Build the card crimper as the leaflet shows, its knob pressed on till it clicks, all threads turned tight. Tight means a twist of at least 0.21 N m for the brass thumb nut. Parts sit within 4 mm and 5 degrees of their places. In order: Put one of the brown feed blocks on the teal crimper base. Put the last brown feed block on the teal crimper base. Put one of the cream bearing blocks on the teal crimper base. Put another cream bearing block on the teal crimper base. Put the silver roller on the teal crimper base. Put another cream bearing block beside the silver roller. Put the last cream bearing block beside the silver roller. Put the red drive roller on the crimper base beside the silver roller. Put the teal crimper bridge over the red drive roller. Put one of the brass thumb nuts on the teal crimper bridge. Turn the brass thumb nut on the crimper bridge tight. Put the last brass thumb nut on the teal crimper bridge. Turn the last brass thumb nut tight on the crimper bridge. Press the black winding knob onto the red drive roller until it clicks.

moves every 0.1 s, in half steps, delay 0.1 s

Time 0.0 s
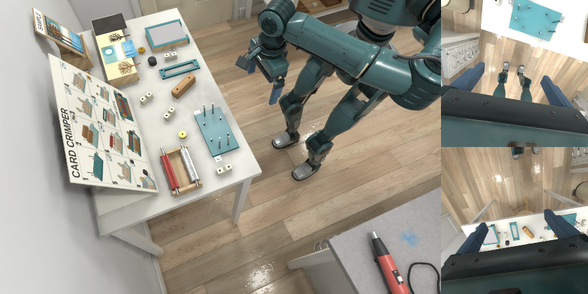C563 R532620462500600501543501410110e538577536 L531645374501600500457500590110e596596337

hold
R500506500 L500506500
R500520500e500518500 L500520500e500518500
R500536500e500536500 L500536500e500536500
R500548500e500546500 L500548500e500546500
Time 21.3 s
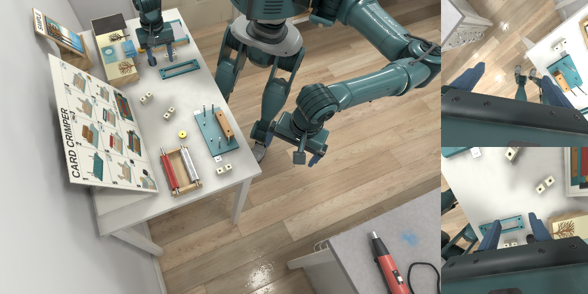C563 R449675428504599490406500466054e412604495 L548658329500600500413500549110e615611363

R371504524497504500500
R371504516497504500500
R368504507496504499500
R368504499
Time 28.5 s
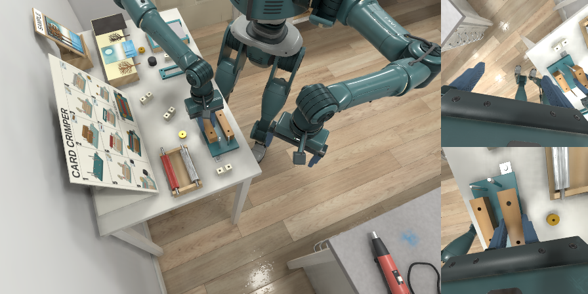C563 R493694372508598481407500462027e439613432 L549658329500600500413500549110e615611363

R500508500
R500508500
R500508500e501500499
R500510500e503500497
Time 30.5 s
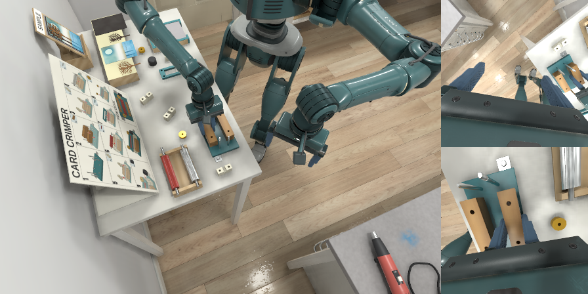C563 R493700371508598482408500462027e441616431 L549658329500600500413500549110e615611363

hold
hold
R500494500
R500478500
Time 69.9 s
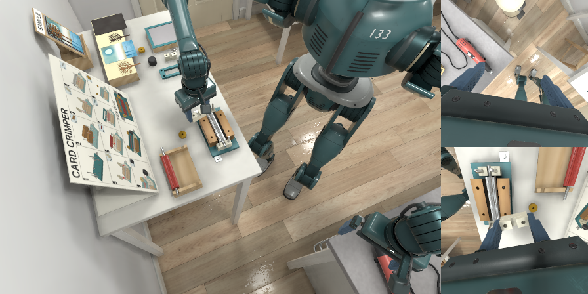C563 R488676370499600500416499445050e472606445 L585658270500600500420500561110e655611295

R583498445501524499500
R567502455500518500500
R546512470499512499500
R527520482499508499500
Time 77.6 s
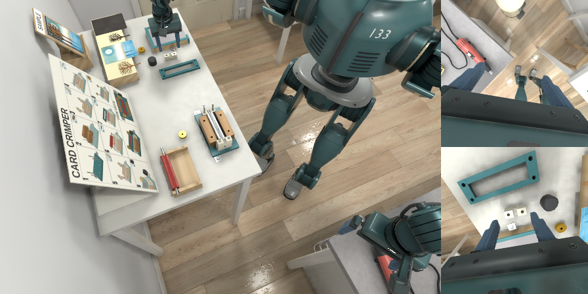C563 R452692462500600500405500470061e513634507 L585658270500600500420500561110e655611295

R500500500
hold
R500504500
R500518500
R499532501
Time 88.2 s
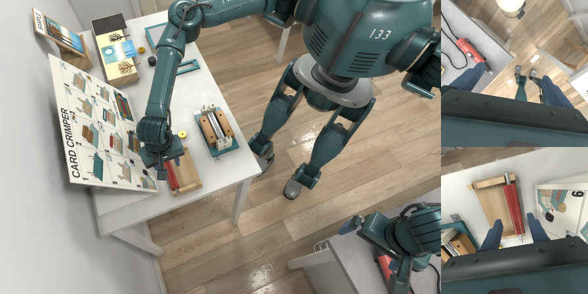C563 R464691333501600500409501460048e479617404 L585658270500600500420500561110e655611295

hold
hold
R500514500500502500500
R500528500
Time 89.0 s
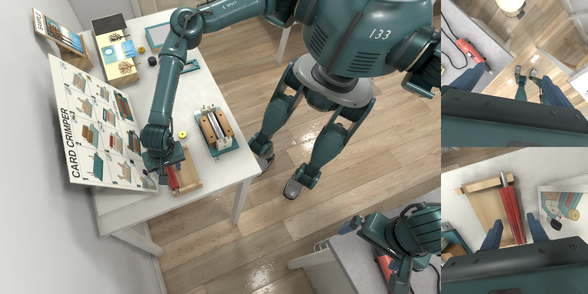C563 R463699333500600500408500462048e480621403 L585658270500600500420500561110e655611295

R500512500
R500504500
hold
R500498500501500499460
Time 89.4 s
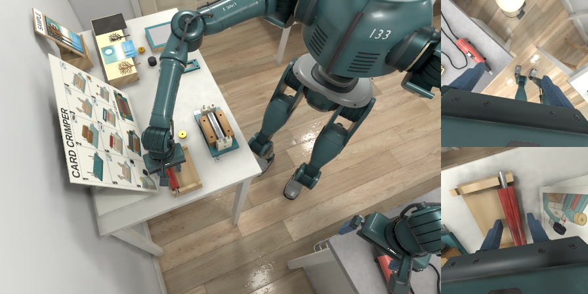C563 R463701333500600499408500462048e480623403 L585658270500600500420500561110e655611295

R500500500501500499460
R501500499500500500460
R500500500499500501467
hold
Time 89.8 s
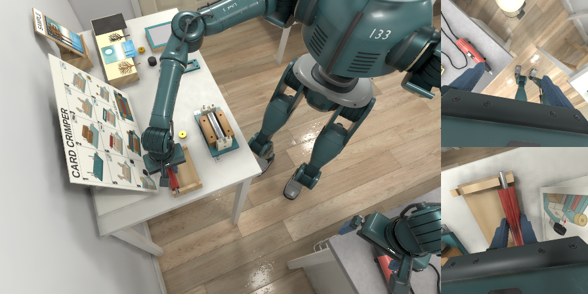C563 R464701333501600500408500462022e481623402 L585658270500600500420500561110e655611295

hold
hold
hold
R500476500
R503450503
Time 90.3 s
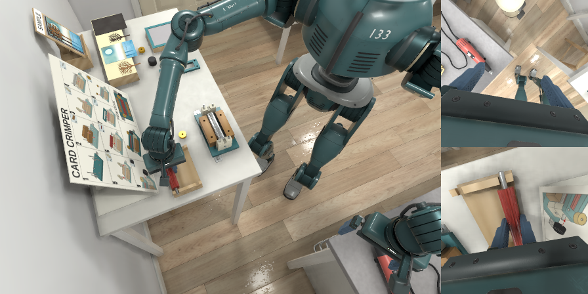C563 R463701333500600500408500462022e480622403 L585658270500600500420500561110e655611295

R515426516
R533418535
R554428559e475440572
R572446581
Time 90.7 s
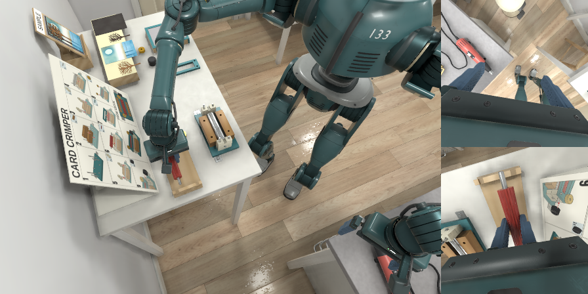C563 R468686338499600499408499462022e477614409 L585658270500600500420500561110e655611295

R585466594
R587480596
R589492598
R587500594
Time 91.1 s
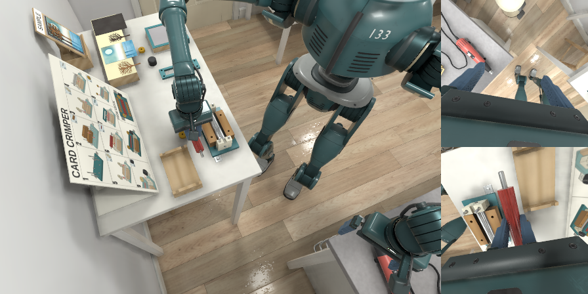C563 R485679358499600499408499462022e472606428 L585658270500600500420500561110e655611295

R578512584e498498555
R561522566
R535534539
R512540516
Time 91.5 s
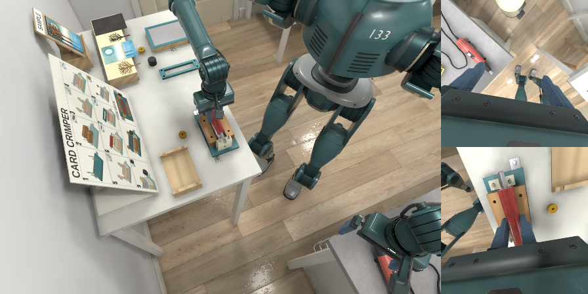C563 R499682373499600499408499462022e471606440 L585658270500600500420500561110e655611295

R503530503
R500516500
hold
hold
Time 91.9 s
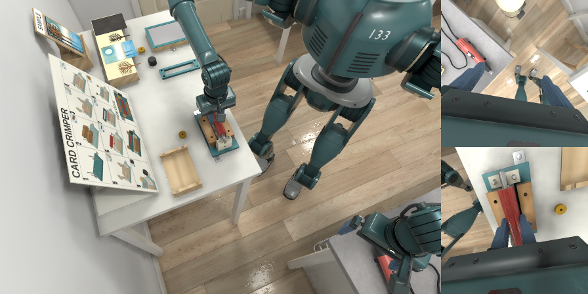C563 R500688374500600500408500462022e471609440 L585658270500600500420500561110e655611295

hold
R500500500
R501502499
R501506499
R500508500
R500510500
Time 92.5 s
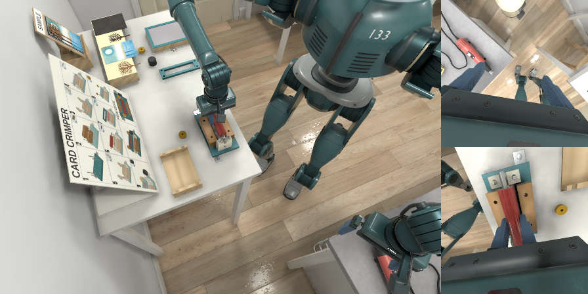C563 R500689374500600500408500462022e471609440 L585658270500600500420500561110e655611295

R500510500
R500510500
R500510500
R500510500
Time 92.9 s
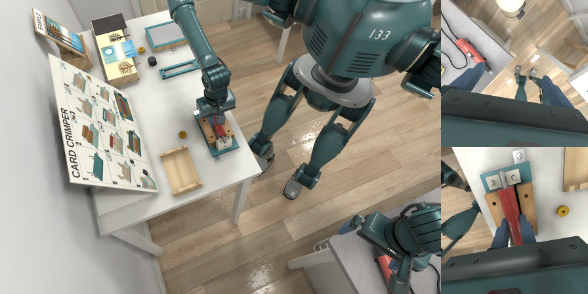C563 R500691374500600500408500462022e471610439 L585658270500600500420500561110e655611295

R500510500
R500510500
R500508500
R500506500
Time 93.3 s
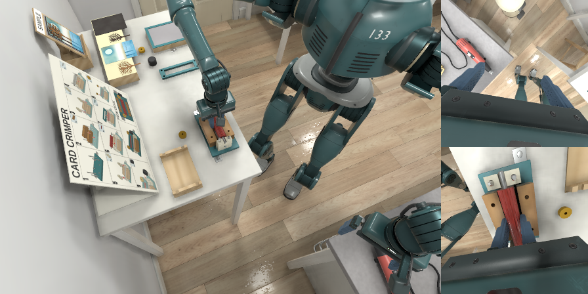C563 R500693374500600500408500462022e471611439 L585658270500600500420500561110e655611295

hold
hold
R500500500
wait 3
R500500500500500500511
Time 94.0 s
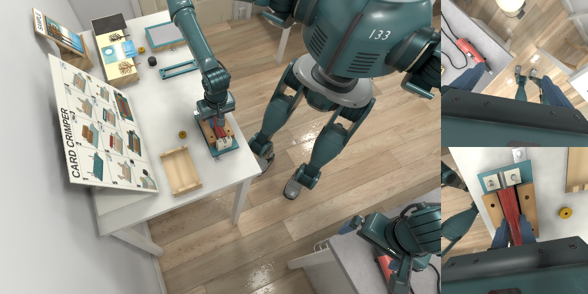C563 R500694374500600500408500462022e471611438 L585658270500600500420500561110e655611295

hold
hold
hold
hold
R500484500
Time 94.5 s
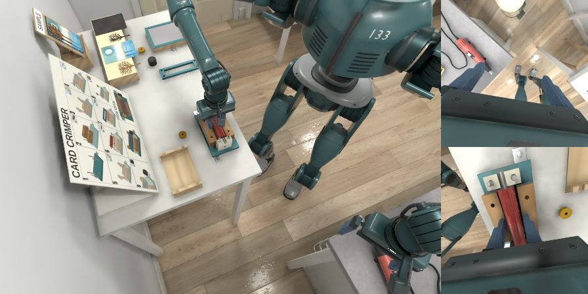C563 R500694374500600500408500462033e471611438 L585658270500600500420500561110e655611295

R500462500
R499438504500494500500
R494422514500488500540
R478432543500474500540
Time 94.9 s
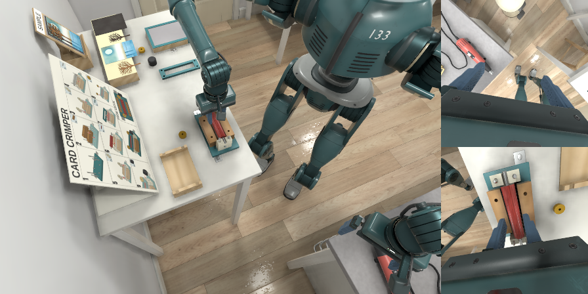C563 R499684375500600500409500459033e471609441 L585658270500600500420500561110e655611295

R460454577500460500540
R447478601500448500533
R446494608500442500500
R446502608503438500500
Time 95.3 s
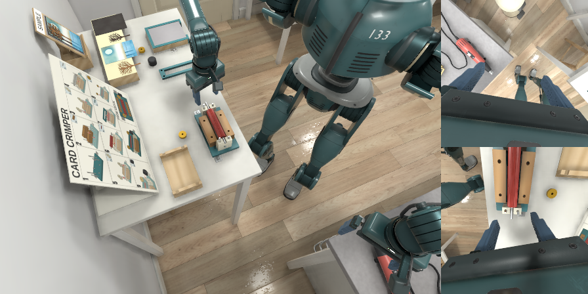C563 R491675391500600499426499433066e474610462 L585658270500600500420500561110e655611295

R444502609503434500500
R446502608501432501500
R446506611501432501500e575554592
R446512611503432503500e575554575
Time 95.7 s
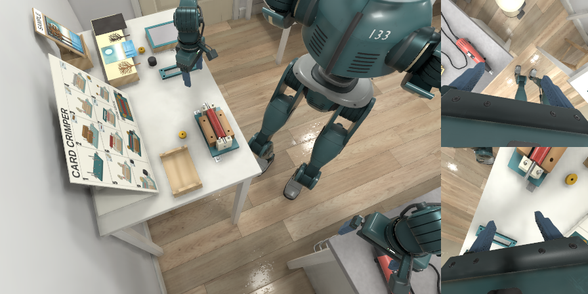C563 R479675414500600499465499406076e486620487 L585658270500600500420500561110e655611295

R446518608503434500500e574548565
R447530604503438500500e568534554
R450542598501442501500e560524539
R459556581503452503500e545516526
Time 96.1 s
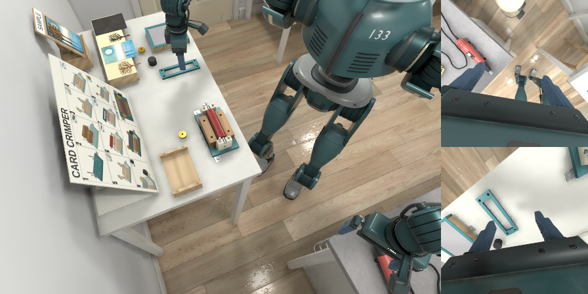C563 R468680436501600499511499401076e502630501 L585658270500600500420500561110e655611295

R471562559501462501500
R482558534501474501500
R493544515501484501500
R497526506501490501500
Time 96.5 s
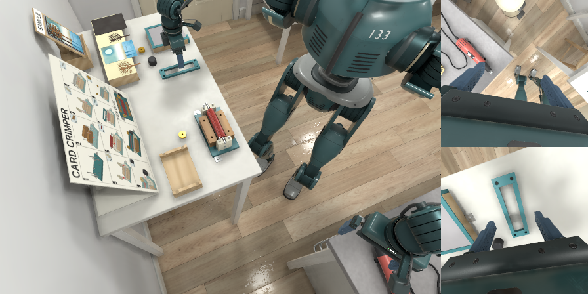C563 R462692446500600499535499407076e509632506 L585658270500600500420500561110e655611295

R499510501
hold
hold
R500514500
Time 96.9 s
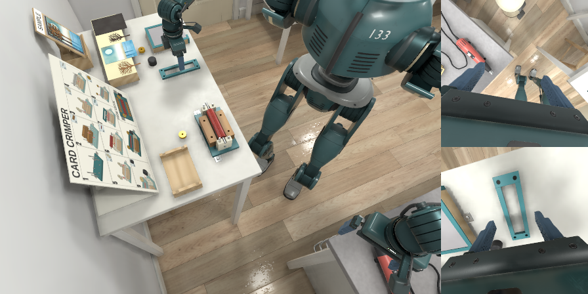C563 R462694446500600500538500408076e509631506 L585658270500600500420500561110e655611295

R499530499
R499540499e492502494
R500542500e489492494
R500534500
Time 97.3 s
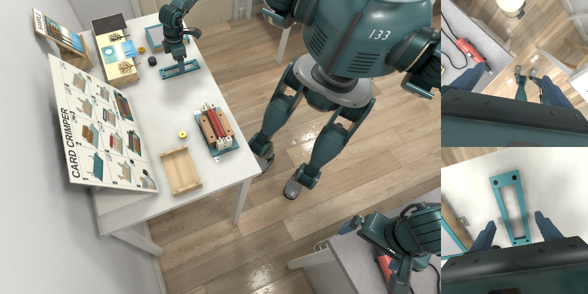C563 R462701446500600500538500408076e508631505 L585658270500600500420500561110e655611295

R500524500
R500512500500500500500
hold
hold
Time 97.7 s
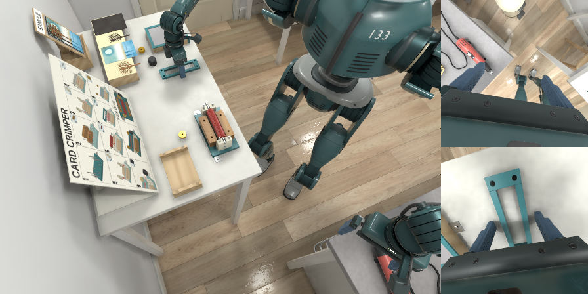C563 R462705446500600500538500408076e506629504 L585658270500600500420500561110e655611295

R500500500500500500460
R500500500500500500460
R500500500500500500460
R500500500500500500460
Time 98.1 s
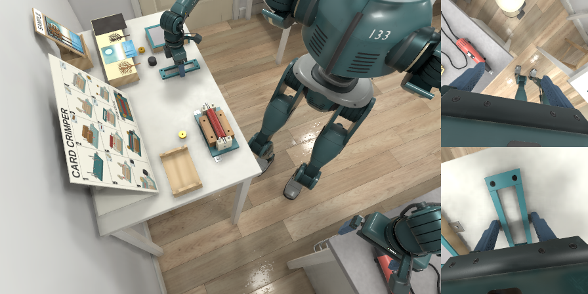C563 R462705446500600500538500408058e506629504 L585658270500600500420500561110e655611295

R500500500500500500460
R500500500500500500490
R500500500500500500490
R500500500500500500490
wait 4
R501478499500504500500
R501452496500510500500
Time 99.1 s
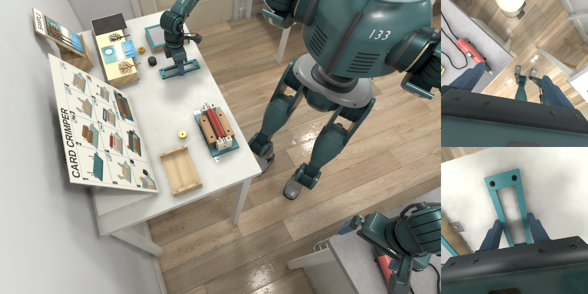C563 R462705446500600500538500408049e506629504 L585658270500600500420500561110e655611295

R509428483500522500500
R518418466500534500500
R529420438500546500500e475500483
R541430413500556500500
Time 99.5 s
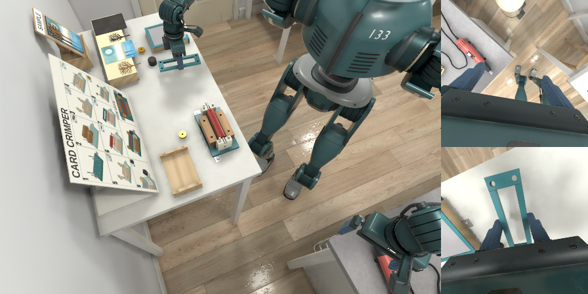C563 R464692443500600500524500403049e506629505 L585658270500600500420500561110e655611295

R550446399500562500500
R554462395499568499500
R556474391499570499500
R557482387499572499500
